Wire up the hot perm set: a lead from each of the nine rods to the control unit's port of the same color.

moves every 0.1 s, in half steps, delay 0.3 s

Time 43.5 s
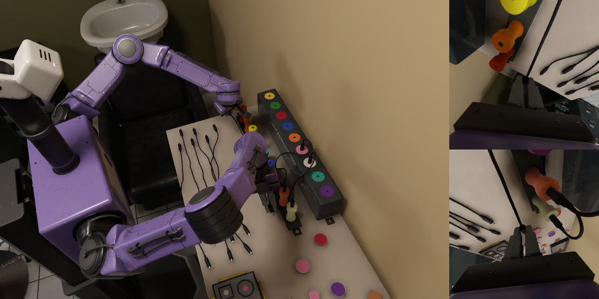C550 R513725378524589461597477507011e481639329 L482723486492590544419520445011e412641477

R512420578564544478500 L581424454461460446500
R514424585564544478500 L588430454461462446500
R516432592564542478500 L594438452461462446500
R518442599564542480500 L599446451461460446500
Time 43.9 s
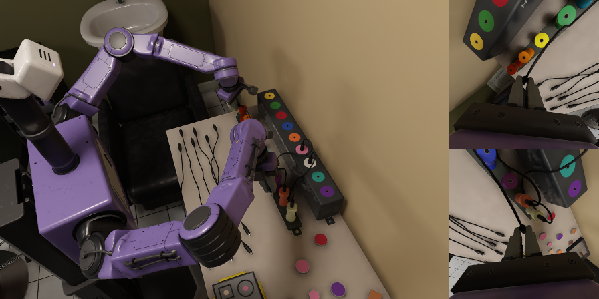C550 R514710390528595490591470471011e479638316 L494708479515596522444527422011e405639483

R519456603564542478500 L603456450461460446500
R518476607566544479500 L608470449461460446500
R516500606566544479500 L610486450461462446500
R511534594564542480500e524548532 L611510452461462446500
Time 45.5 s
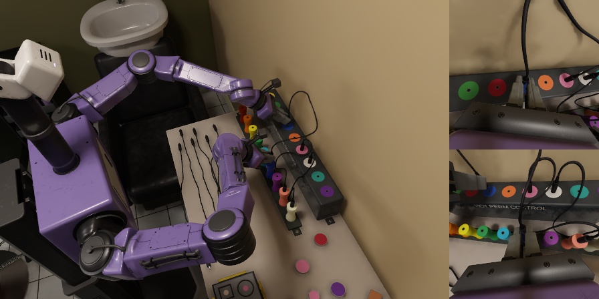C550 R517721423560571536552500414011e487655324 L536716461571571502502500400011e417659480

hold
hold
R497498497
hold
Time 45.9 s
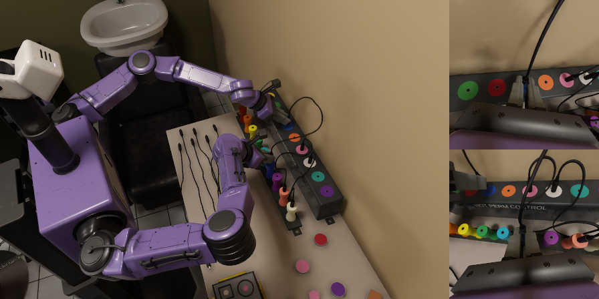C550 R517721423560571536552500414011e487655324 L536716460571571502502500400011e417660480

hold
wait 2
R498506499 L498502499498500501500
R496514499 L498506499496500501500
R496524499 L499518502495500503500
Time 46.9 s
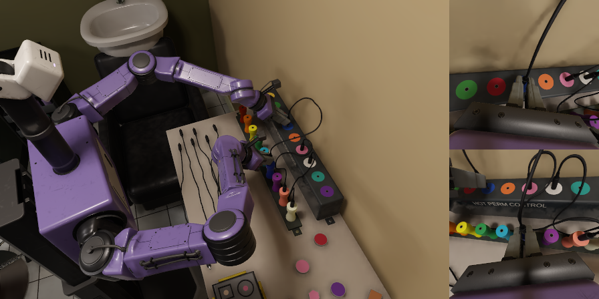C550 R516723423560571536552500414011e487655324 L535717461570571500502498400011e417660480

R510564503492500512500 L510570509
R510562503492500512500 L510570509498500514500
hold
hold
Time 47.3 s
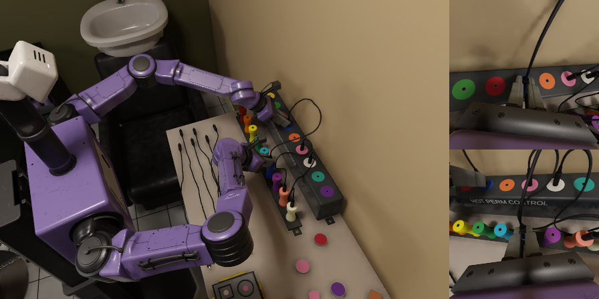C550 R516725423560571537552500415011e487657325 L535719460570572500502498400011e418663479

R510550503 L510560509500498515500
R508538502493500509500 L507546506499498510500
R504522501496500505500 L505530504500498506500
R500506500497500503500 L502514501499498504500
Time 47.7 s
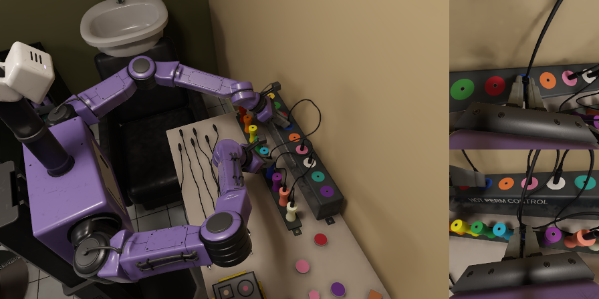C550 R516727423560571537552500415011e488659326 L535720460570571499501497400011e419665479

R498494499500500500500 L500500500500500500500
R498490499 L498496499
hold
hold
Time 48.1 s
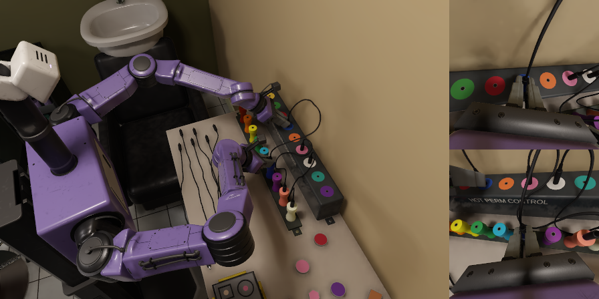C550 R516727423560571537552500415011e487658325 L535720460570571500502498400011e418663480

R496490499501500498500
hold
hold
R496492499501500498513 L498498499501498498513
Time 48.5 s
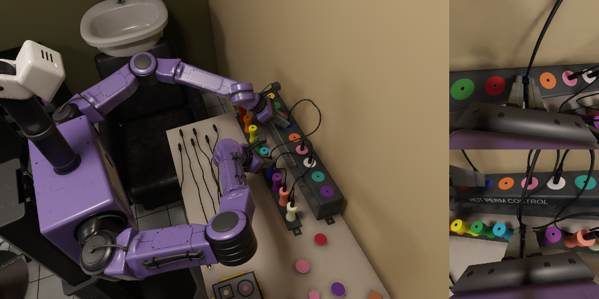C550 R516727423560571537552500415011e487657324 L535720460570571500502498400011e417662481

R496494499 L498500499
hold
R495502496 L496498499500500500500
R484486489 L482480499
R467462478498498499500 L458458501
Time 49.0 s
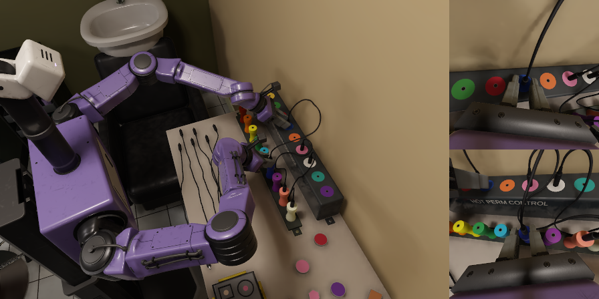C550 R516725423560571537552500415024e487656324 L535719461571571500502498400024e417662481

R445436466489492503500 L432432500
R432418460476484506500 L413416501501502502500
R432414460459474512500 L409414500506506508500
R439416464448466515500 L413422501512512518500
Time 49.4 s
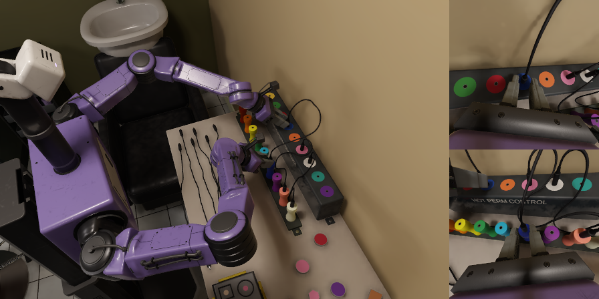C550 R514724422560571537552500415024e487655323 L533717460571571500502498400024e415659482

R448422465441460519500 L414440503521522531500
R451428461440458521500 L409456506529530543500
R451436453440458521500 L403476512536536551500
R450446442441458519500 L397496519536540556500
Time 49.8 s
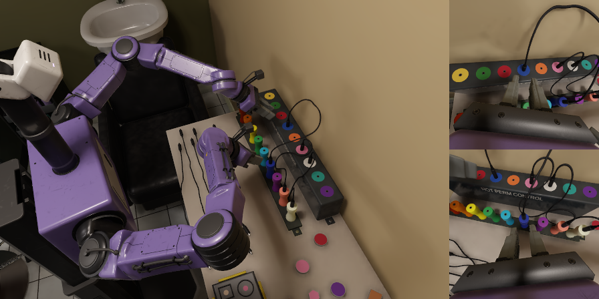C550 R504711416554579531561488422024e483645318 L520704460569573500500501400024e405650488

R455474429441458519500 L397518525538540558500
R464502419441460519500 L400532532538540558500
R476530416440460521500 L405544536540540559500
R485550419440460521500 L410550539540540559500
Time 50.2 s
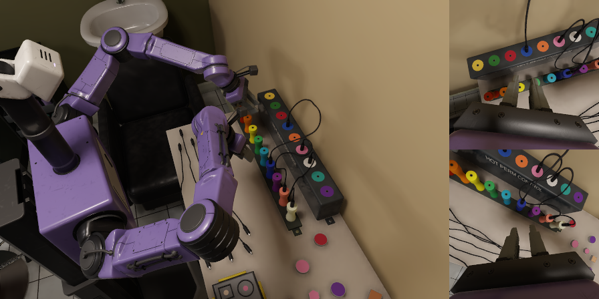C550 R497700409540590514578474444024e478635319 L506699462550586504482515403024e400641488

R492560423441460519500 L413554542540540559500
R495566428441460519500 L419558546538540558500
R498568433441460517500 L422560549538540558500
R499570437441460517500 L428562551538540558500
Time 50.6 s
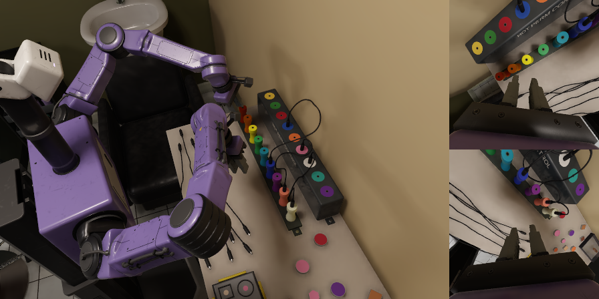C550 R492702396530595492591469472024e475631319 L491705467524596515455525414024e399637485

R502572440441460517500 L434564552540540557500
R504572441443460517500 L440564552540540557500
R505574445443460519500 L446568551540540557500
R506576450443462517500 L453570551539538554500
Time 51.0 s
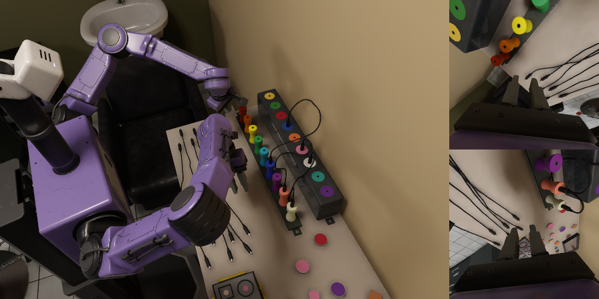C550 R492713386526591468596473502024e475631325 L478714474500595532431523432024e403634480

R504582455448466515500 L462580546534534549500
R504588462457470513500 L472586542528528541500
R503584474473480509500 L481586530520520526500
R502574484 L490576520
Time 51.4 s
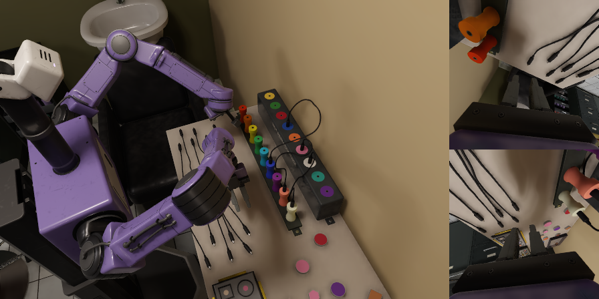C550 R492726376527579445594490532024e476634340 L469726483480580556411510455024e413637471

R500550492 L495554509
R499530496 L497530503
L498514499500500500500
hold
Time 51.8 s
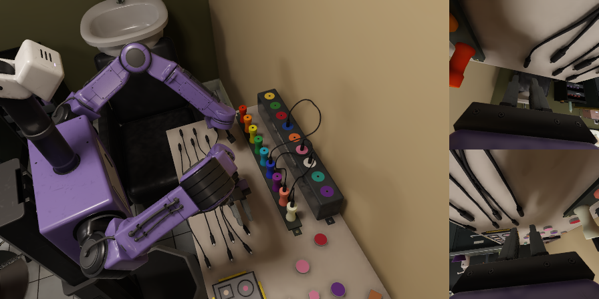C550 R493738372530571436591500542024e477640347 L466738488475571566406500465024e419643469

hold
hold
hold
R498510499500496500500 L499508502500504500500
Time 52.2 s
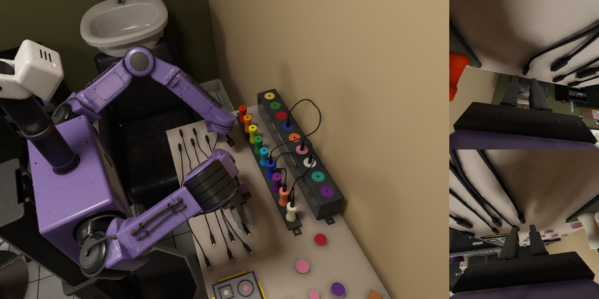C550 R493741371530571436590500543024e478643348 L466742488476570567406500466024e420646469

R497518497500492500500 L499518502500506500500
R497528497 L499526502
R497530497500494500500 L499528502
R498528499 L500524500
R500522500 L500520500
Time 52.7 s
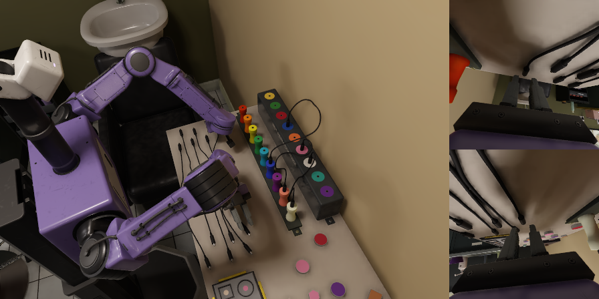C550 R493743371532571437589500545024e478644348 L466743489477571567406500467024e420647469

L500514500
hold
R500502500
hold
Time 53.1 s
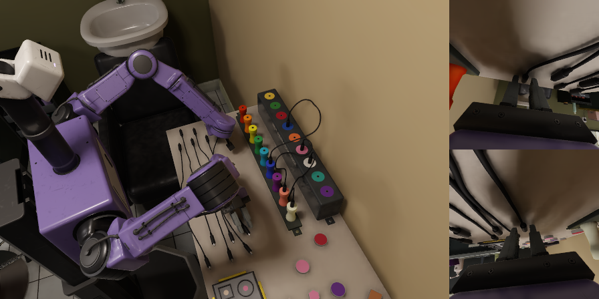C550 R493747371533571437588500547024e479646349 L466747489477570567405500468024e421649469

hold
R500500500500500500476 L500500500500500500476
hold
hold
hold
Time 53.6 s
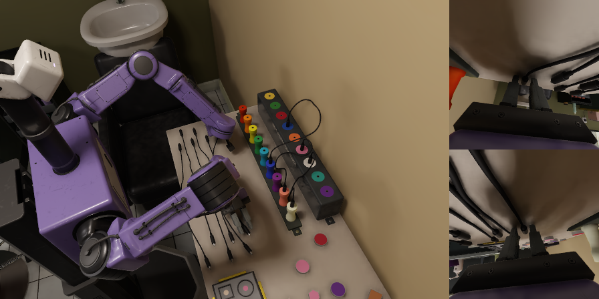C550 R493748371533571437588500547024e479646349 L466748489477570567405500468024e421649469

hold
hold
R501472502502502499500 L500476500499498498500
R502442507507506498500 L502452499495496495500e480460505
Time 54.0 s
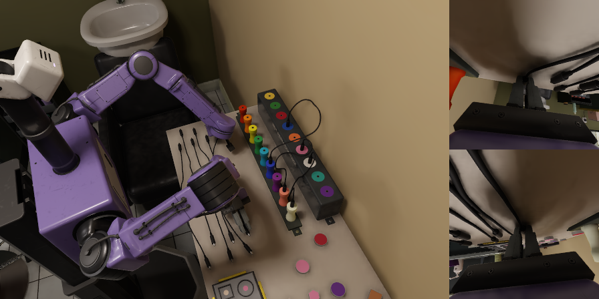C550 R493748371533571437588500547011e479646349 L466748489477570567405500468010e421649469

R503408519522516494500 L509424496486486482500e459442522
R502392532538528490500 L514410494478478469500
R504386545550536485500 L522402494470470458500
R509390557557542483500 L529402493465466453500
R514396568559542483500 L538406496464464451500
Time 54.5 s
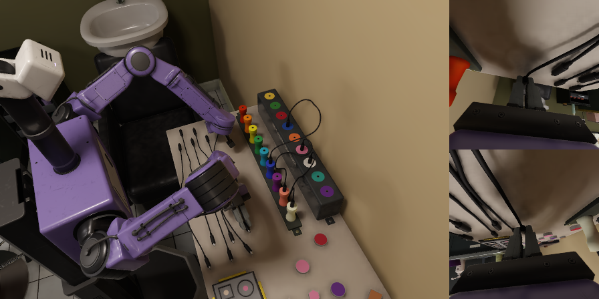C550 R493741372532573439590497544011e478642346 L466742489478573565406502466010e419645470

R517402580561544484500 L545408496463462448500
R521408589563544484500 L553410496464462449500
R523412596563544482500 L559412496464462449500
R525418603563544482500 L567414498464464449500
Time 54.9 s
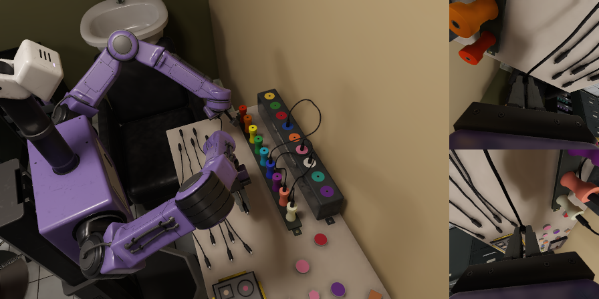C550 R494724380528585456596480522011e477634332 L470727488487587548416516449010e407637479

R526426607563544482500 L575418498463464448500
R529434614563544484500 L581422500463464448500
R531440621563542482500 L587428501463462448500
R532448625563542482500 L593436503464462449500
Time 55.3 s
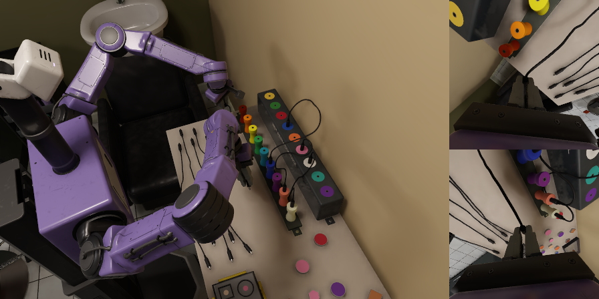C550 R497710395528594480595469490011e477633326 L479713487505595530434526429010e398636486

R531456627561542482500 L598442505464462449500
R531466629563544482500 L604454506464464449500
R532478631563544482500 L610466506464464449500
R530494631563542482500 L612486506464464449500
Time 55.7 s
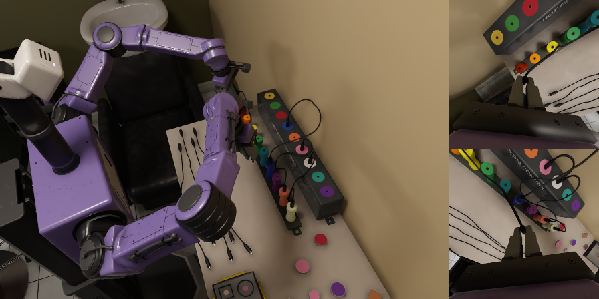C550 R502700413535594504585470458011e478634328 L492702487527595514458525413010e395639490

R527516628561542482500 L610504506464464449500
R520548616557538483500 L602536506468466452500
R511580601550532485500 L590562506473472457500
R501602571534520489500 L565584504481480472500
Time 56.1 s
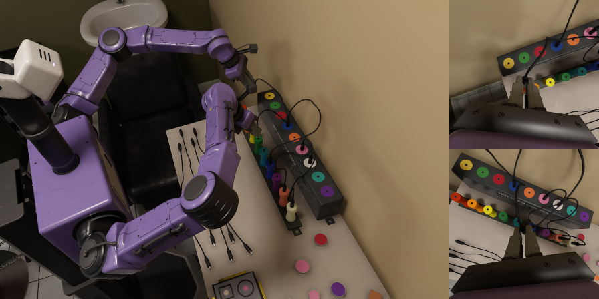C550 R507696433547585524569481430011e479638337 L509695488550586504482516403011e398645491

R494612544 L546590500
R488600520 L525582499496496493500
R488584505 L514568496
R490554499 L507546498
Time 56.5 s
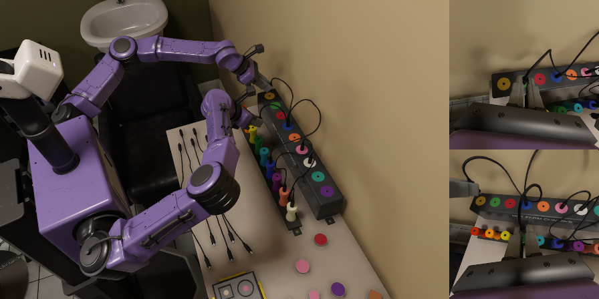C550 R510705449559573535553498415011e480646348 L523702489568573502501502400011e402654492

R492532498500500500500 L502526499
R496514499
hold
hold
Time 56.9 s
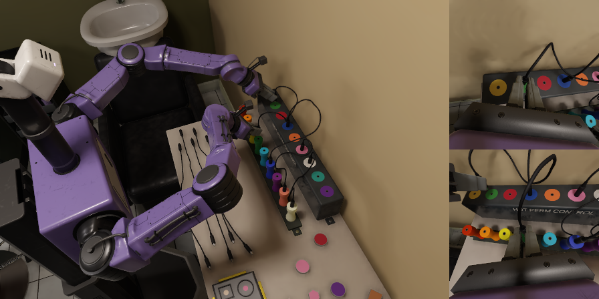C550 R508719452561571537552500415011e481654352 L527714489571571501502500400011e406661491

hold
R500506500 L501506498
R500514500 L501512498
R500524500499500502500 L500522500
R502532501497500503500 L501532502501500502500
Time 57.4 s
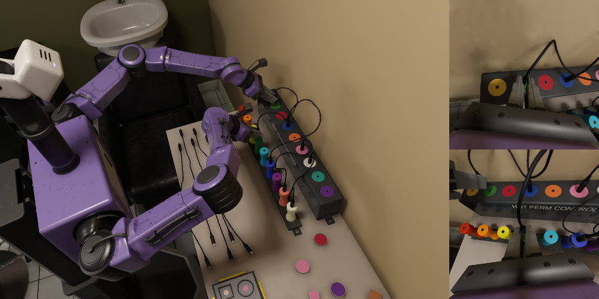C550 R508721452560571537552500415011e481654352 L527715489571571501502500400010e406661491

R503542503496500505500 L503542505500500506500
R507550504496500507500 L504552507499500510500
R509558507493500510500 L506566510498500514500
R510562507 L509570513498500514500
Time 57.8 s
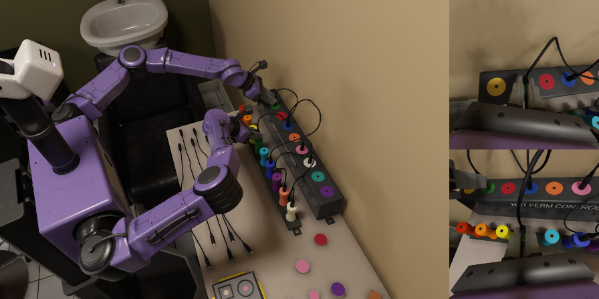C550 R508724452560571537552500415011e481656353 L527718489571571502502500400010e406662491

R510558507492500512500 L509570513
R510556507 L509564513
L509564513498500514500
R510554507490500512500 L509560511
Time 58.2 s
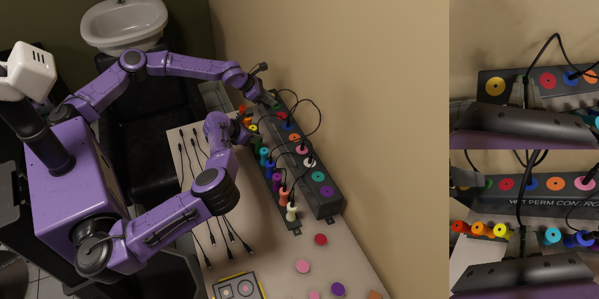C550 R508726452560571536552500414011e481658355 L527720489570571501502500400010e408665490

R507542506493500509500 L506548508499500512500
R505526504495500505500 L505532505498500508500
R502510501497500503500 L501514502499500502500
R500496500500500500500 L500500500500498500500
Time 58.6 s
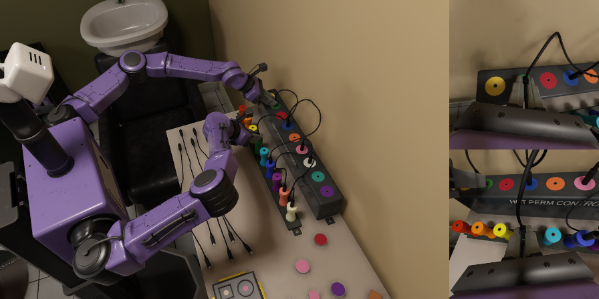C550 R508726452560571537552500415011e481659355 L527720489570571501502500400010e409665490

R498494499 L498498499500498500500
L498496499
hold
hold
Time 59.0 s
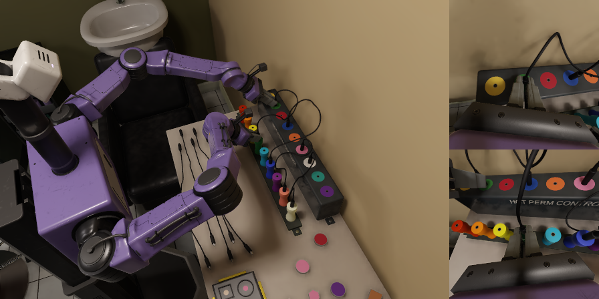C550 R508726452560571537552500414011e481657354 L527720489571571501502500400010e407664491

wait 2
R498496499501500498513 L498498499501500498514
L498500499
hold
R497498497 L496500499
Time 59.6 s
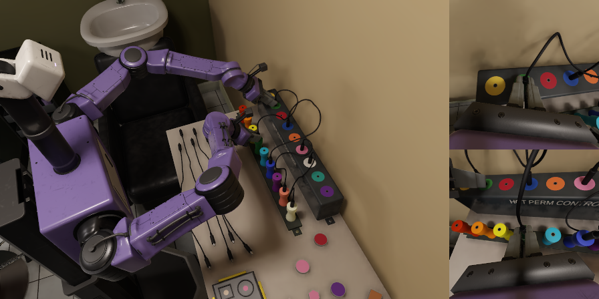C550 R508726452560571537552500414011e481657353 L527720489570571502502500400010e406663491

R484482489 L484486500
R465458478498498501500 L467466499
R443430466489492503500 L444442499e445452526
R431408456478484504500 L426426498
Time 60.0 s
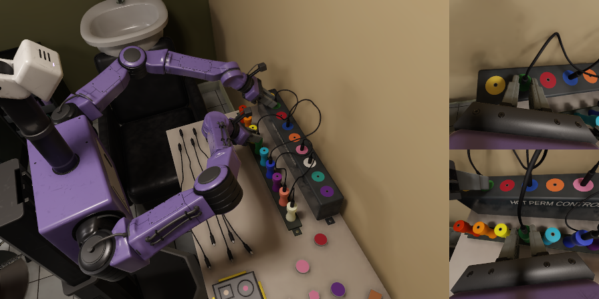C550 R507725452561570537552500415024e481656353 L527720489571570502502500400024e406663492

R434394453464474509500 L418422498503502505500
R446392450451466511500 L418426498506506510500
R458402436444460514500 L417434493514516523500
R466418420442458515500 L415442493526528534500
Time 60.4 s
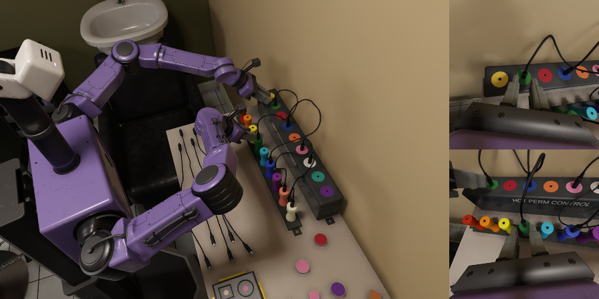C550 R501717448559573536555497416024e480649349 L520712489571570502502500400024e399657495

R472444399441456517500 L408454487533536545500
R478472384441458517500 L403464483538540550500
R484500377442458515500 L400476480539540552500
R491520375442458515500 L398490478539540554500
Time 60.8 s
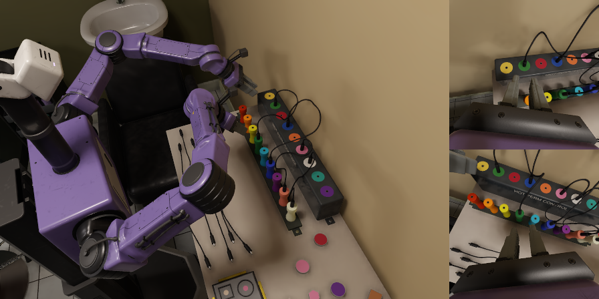C550 R493701438549584525570480431024e477637343 L507701489565576502496507400024e389649498

R495534376442458515500 L401508477539540554500
R497542377442460515500 L403524475541542555500
R498548379442460515500 L410542473541542555500
R500552380442460515500 L416554474541542555500
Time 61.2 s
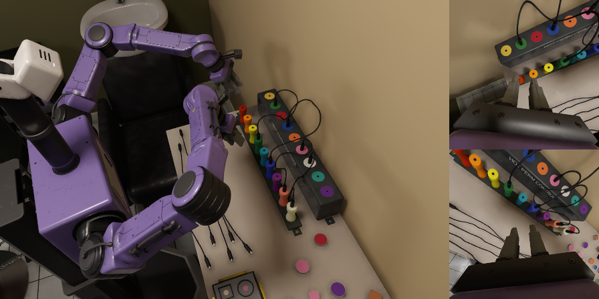C550 R491698420538592508585468457024e475632334 L492697486545589508471523407024e385640495

R502554382442460515500 L424564475541540555500
R503558385442460515500 L432570477541540555500
R504558387442460515500 L440574477541540555500
R506560388442460513500 L446576479541540553500
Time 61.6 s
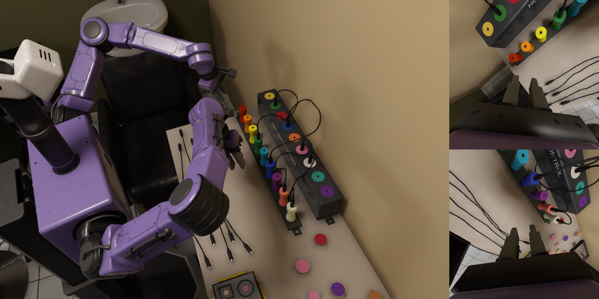C550 R490705402532594487593466487024e475630328 L478702482521595521445529422024e386633490

R506562390442460513500 L452576480539540552500
R505564393444460514500 L453578483539540552500
R506568396444460514500 L459580484539540552500
R507572400446462514500 L463584485538540550500
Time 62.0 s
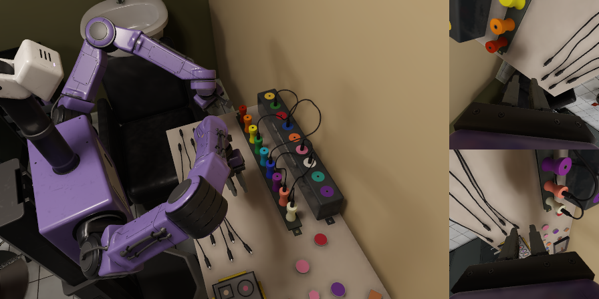C550 R491714384530589465595474517024e474629327 L468713478500592540422525443024e395629482

R507580408456468510500 L470586488532534540500
R505586421467478507500 L478588490523524529500
R503584443 L486580492
R499574465491494502500 L491566495506506508500
